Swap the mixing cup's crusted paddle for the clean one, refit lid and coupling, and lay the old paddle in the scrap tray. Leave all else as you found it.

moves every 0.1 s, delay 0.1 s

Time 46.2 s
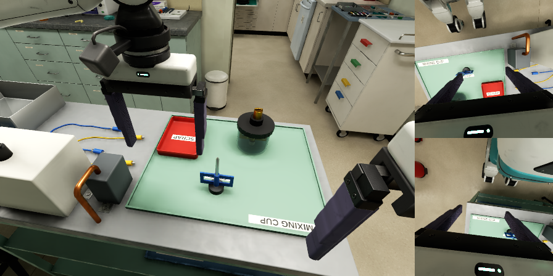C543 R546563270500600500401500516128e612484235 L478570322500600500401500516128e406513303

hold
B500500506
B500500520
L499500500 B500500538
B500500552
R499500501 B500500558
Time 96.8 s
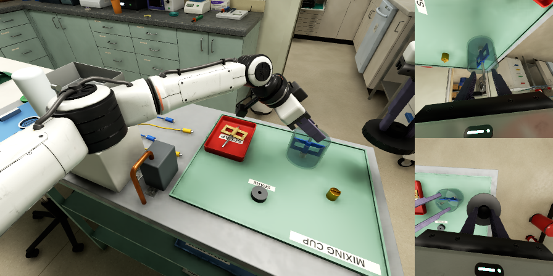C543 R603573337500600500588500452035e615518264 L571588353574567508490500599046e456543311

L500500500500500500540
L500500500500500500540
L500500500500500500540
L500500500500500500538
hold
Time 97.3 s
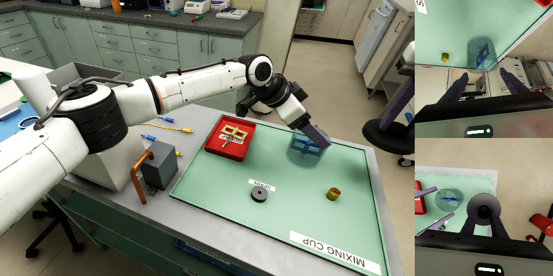C543 R603573337500600500588500452035e615518264 L571588353574567508490500599113e456543311

hold
L500502500500500499500
L501506500500500498500
L502514500501500495500
L504522500501500491500
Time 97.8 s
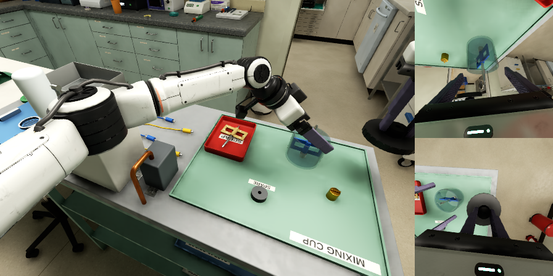C543 R603573337500600500588500452035e615518264 L572589353576565508490500599122e455547311

R497500502 L504527501501500491500
R491500504 L502529501e499521495
R481500509 L501525500
R470500515 L500518500
R461500519 L500511500500500500460
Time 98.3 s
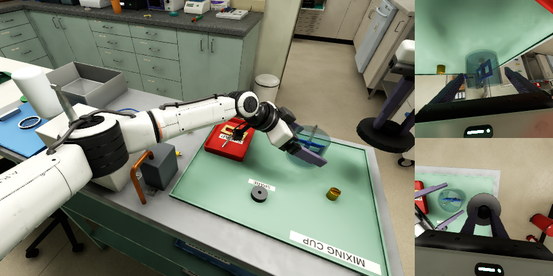C543 R597572340500600500587500452035e611518268 L573603353581558508490500599122e454558308

R456501521 L500504500500500500460
R456501521 L500500499500500500460
R458501521 L500499500500500500460
R466500517 L500500500500500500460
R477500511 L500500500500500500490
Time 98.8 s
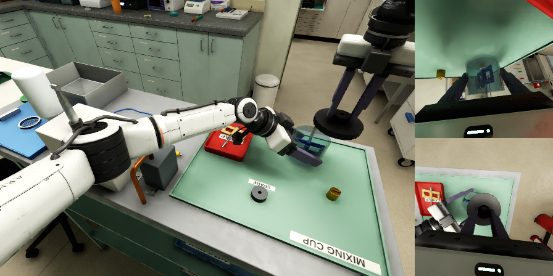C543 R574573351500600499588500452035e595518281 L573605354581557508490500599095e455558308

R488500506e490497505 L500500499500500500490
L500501500500500500490
L500501500
hold
hold
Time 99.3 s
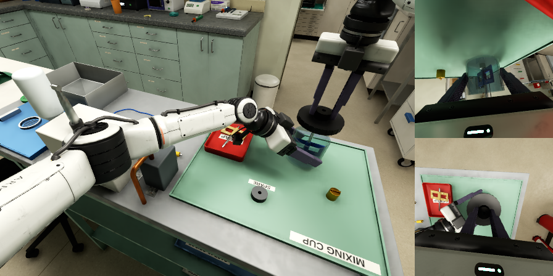C543 R570573353500600500587500452035e592517282 L573605354581557508490500599095e455559308

hold
hold
hold
R500505500
R500511500
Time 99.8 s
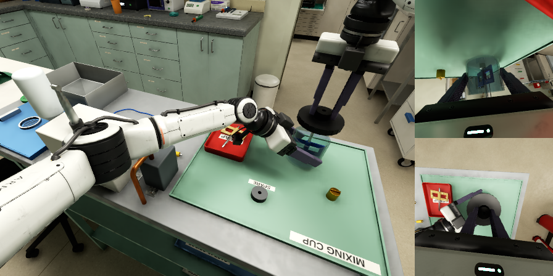C543 R570573353500600500588500452035e593518282 L573605354581557508490500599095e455559308

R500515500
R500517500
R500518500
R500517501
R500513501
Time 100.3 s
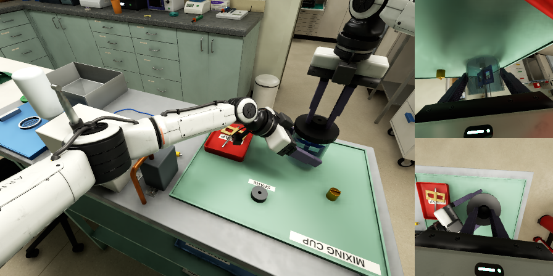C543 R570582353500600500587500452035e594522282 L573605354581557509490500599095e455559308

R500511500
R500509500
R500508500
R500505500
hold
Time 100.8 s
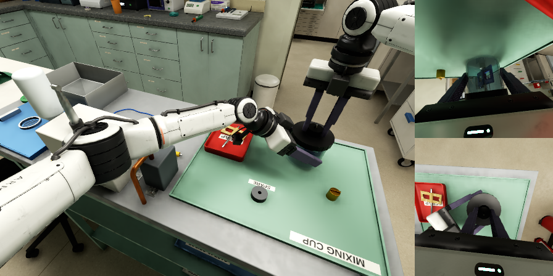C543 R570588353500600500588500452035e595525283 L573605354581557508490500599095e455559308

hold
R500501500500513500500e500497499
R501502500500528500500
R501502500500540500500
R501502500500547500500e500498500
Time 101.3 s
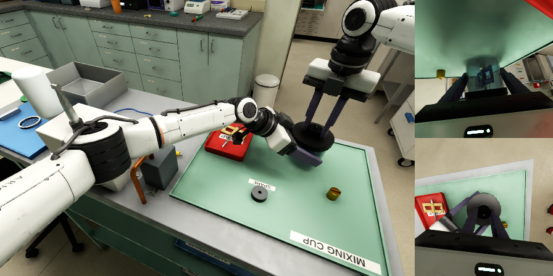C543 R570587353500600500564500423035e595524283 L573605354582557509490500599095e455558308

R501502500500551500500
R501502500500552500500
R501502500500552500500e500498500
R501502500500552500500
R501502500500552500500
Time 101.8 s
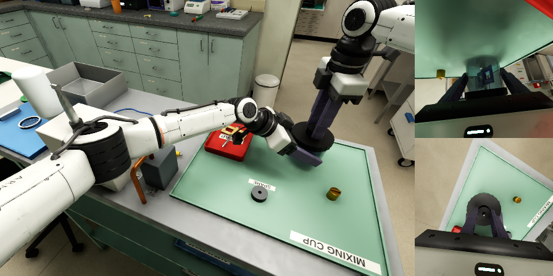C543 R570587353500600500473500404035e595522282 L573605354582557509490500599095e455558308

R501502500500552500500e500498500
R501502500500552500500
R501502500500551500500
R501502500500551500500e500496499
R501502500500552500500
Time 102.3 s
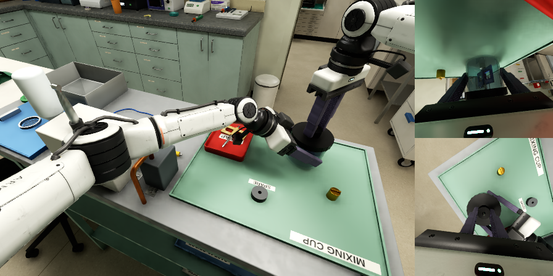C543 R570588353500600500405500468035e594521282 L573605354582557509490500599095e455558308

R501502500500552500500
R500502500500552500500e500497499
R500502500500552500500
R500502500500551500500
R500502500500551500500e500498499
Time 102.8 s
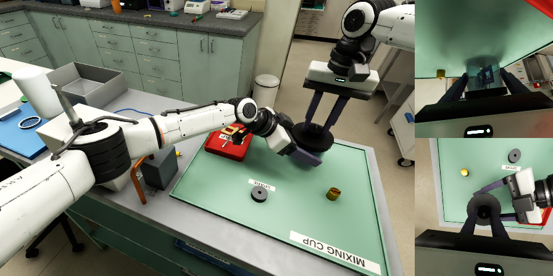C543 R570588353500600500421500561035e594520282 L573605354582557509490500599095e455559308

R500502500500551500500
R500502500500551500500e499495499
R500502500500552500500
R500502500500552500500
R500502500500551500500e499496499
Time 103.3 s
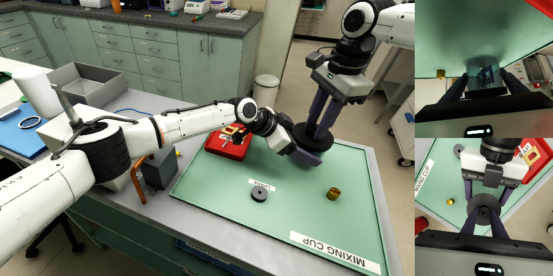C543 R570588353500600500506500600035e594518282 L573605354581557509490500599095e455558308

R500502500500551500500
R500502500500550500500
R500502500500543500500
R500502500500533500512e499497500
R500502500500519500500
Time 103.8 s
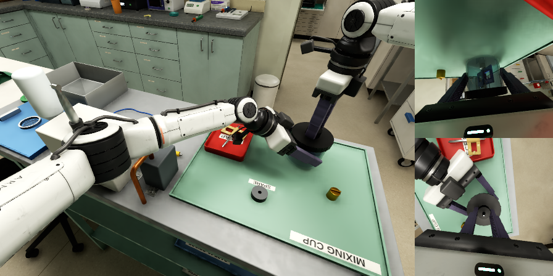C543 R570588353500600500578500562035e593516282 L573605354581557508490500599095e455558308

hold
hold
hold
hold
R500500501500498500500
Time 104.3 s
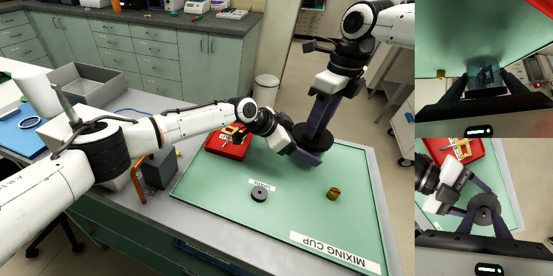C543 R570589353500600500582500558047e593516282 L573605354581557508490500599095e454558308

R500500501500487500500
R500499500500474500500
R500499500500462500500e501500499
R500500500500453500500
R500500500500449500500
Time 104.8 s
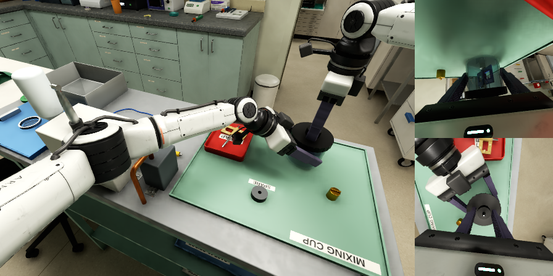C543 R570588353500600500539500592047e593517282 L573605354581557508490500599095e455558308

R501500500500449500500
R500499500500449500500e501502500
R500500500500449500500
R499500501500449500500
R500500500499449500500e499502501
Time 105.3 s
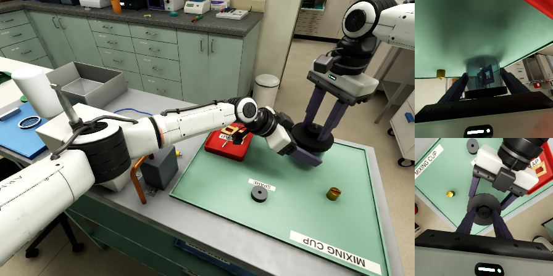C543 R570588353500600500447499585047e594519282 L573605354581557509490500599095e455558308

R500500500500449500500
R500500500500449500500
R501500500500449500500
R500500501500449500500e499502501
R500500500500449499500
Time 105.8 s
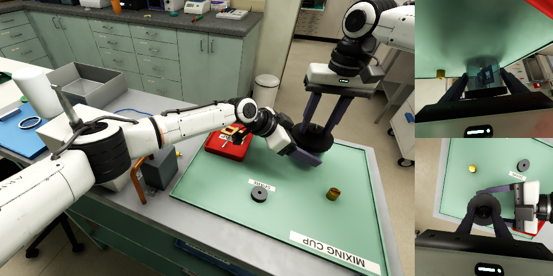C543 R570588353499600500400499504047e595521282 L573605354581557509490500599095e455558308

R500500500500449499500
R500501500500449500500e500502501
R500500501500449500500
R500500501500449500500
R500500500500449500500e500501501
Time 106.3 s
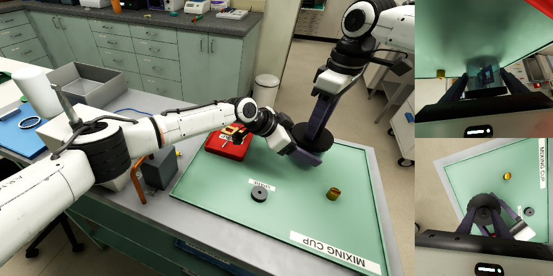C543 R570588353500600500440500420047e595522282 L573605354581557509490500599095e455558308

R500501500500450500500
R500500500500450500500
R500501500500449500500e501501499
R501500500500450500500
R500499500500457500500
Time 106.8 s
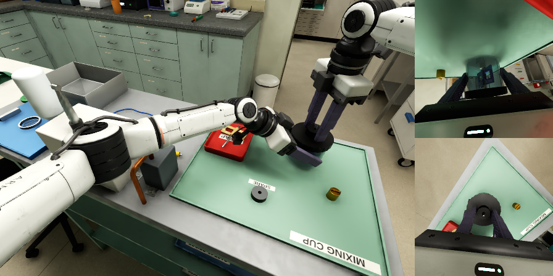C543 R570588353500600500530500405047e595523282 L573605354581557509490500599095e455558308

R500500500500467500500
R500500501500482500500
hold
hold
R500501500500500500460
R500501500500500500460
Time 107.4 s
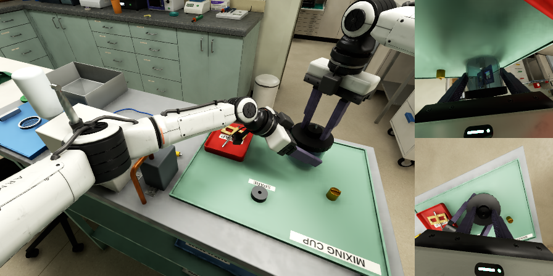C543 R570588353500600500558500418047e595524283 L573605354581557509490500599095e455558308

R500500500500500500460
R500500500500500500465
hold
hold
hold
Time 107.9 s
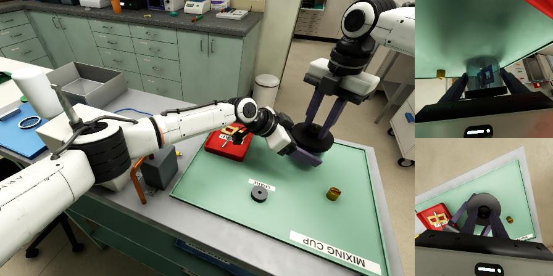C543 R570588353500600500558500419035e595524283 L573605354581557508490500599095e455558308

hold
hold
R500500500500513500500
R500500500500527500500e500496499
R500501500500538500500
R500501500500546500500
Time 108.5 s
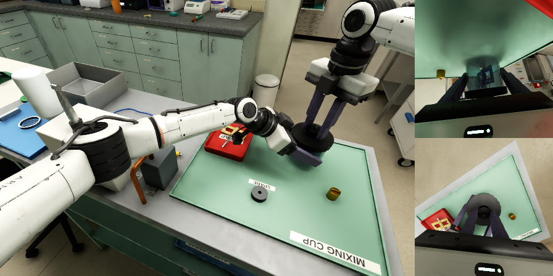C543 R570588353500600500534500406035e595523282 L573605354581557508490500599095e455558308

R500501500500549500500e500499500
R500502500500550500500
R500502500500550500500e500496499
R500502500500550500500
R500502500500550500500
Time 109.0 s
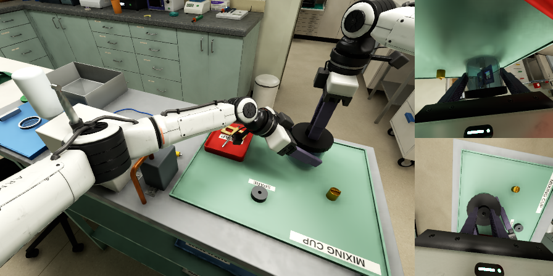C543 R570588353500600500445500417035e595522282 L573605354581557509490500599095e455558308

R500502500500550500500
R500502500500551500500e499496500
R500502500500551500500
R500502500500550500500
R501502500500550500500
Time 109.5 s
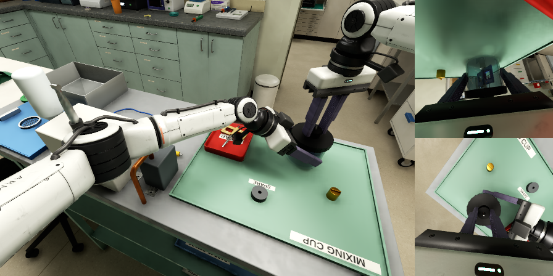C543 R570588353500600500400500497035e595521282 L573605354581557508490500599095e455558308

R501502500500550500500e499495500
R501502500500550500500
R500502500500550500500
R501502500500550500500
R501502500500550500500e499497500
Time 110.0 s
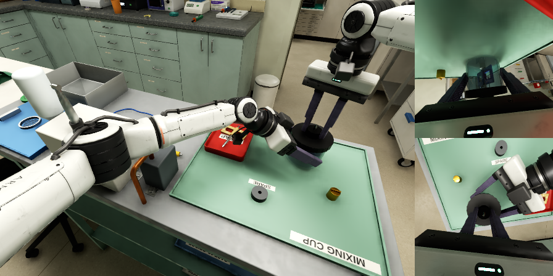C543 R570588353500600500439500579035e594519282 L573605354581557508490500599095e455558308

R501502500500549500500
R501502500500544500500
R501502500500538500500
R501502500500530500500e499496500
R501502500500524500500
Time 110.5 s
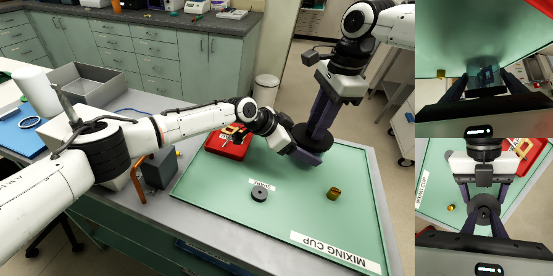C543 R570588353500600500516500599035e593517282 L573605354581557508490500599095e455558308

R501502500500522500500
R501502500500520500500
R501502500500516500500
R501502500500511500500
R501502500500508500500
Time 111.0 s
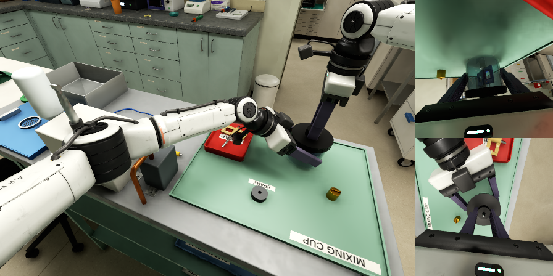C543 R570588353500600500549500587035e593517282 L573605354582557508490500600095e455559308

R501502500500507500500
R501502501500509500500
R500500501500499500500 L500500501500499500500
R500500501 L500500501500499500500
hold
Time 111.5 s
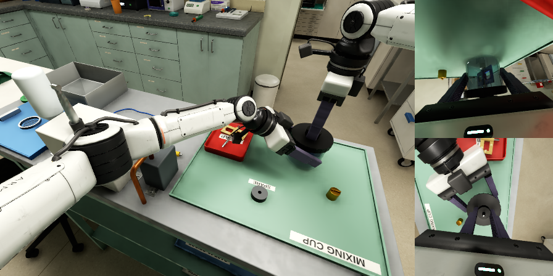C543 R570588353500600500552500585035e593517282 L573605353582557507491500600095e455559308

hold
hold
R500500500500499500515 L500500500500500500525
hold
hold
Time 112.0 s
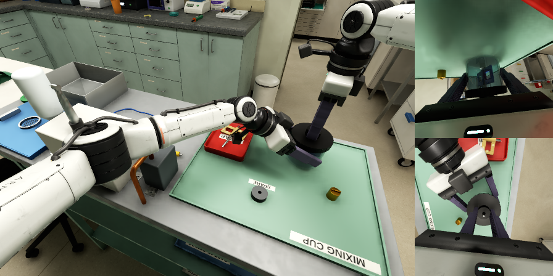C543 R570588353500600500552500585035e593517282 L573605353582557508491500600095e455559308

hold
hold
hold
R500499500 L498498500
R500495500 L493494499
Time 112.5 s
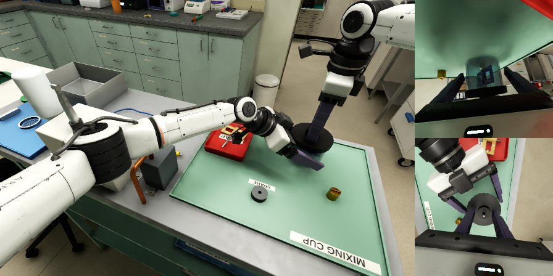C543 R570588353500600500552500586050e593517282 L573605353582557507491500600120e454559308

R500489500 L485486499
R500481500 L474476498
R501477494 L465468497
R503480480 L461465496
R507488466e530485475 L461464495e458480503
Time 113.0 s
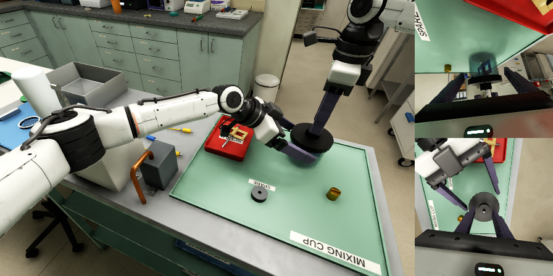C543 R570580351500600500552500586050e596513278 L560593352582557508491499600120e436552311

R510496458e535488469 L462465495e461480500
R510503455e535495467 L467470496e468485498
R509508454e533500468 L477479498e479491499
R508515458e528504471 L486487499
R507528466e522510478
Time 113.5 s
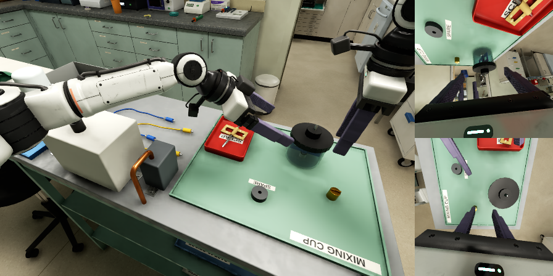C543 R575580328500600501552499586050e614510261 L543578351582557508491500600120e421545311

R505537477e515514487 L499499500
R502540489e508515497
R501535496e503513502
R500525499
R500514500
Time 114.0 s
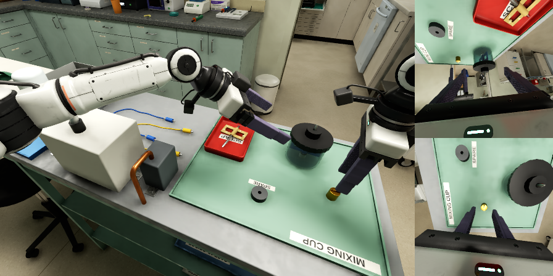C543 R576598319500600500552500586050e618517259 L542577351582557507491500600120e421545311

hold
R500501500
hold
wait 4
R500505500500500500494
R500510500
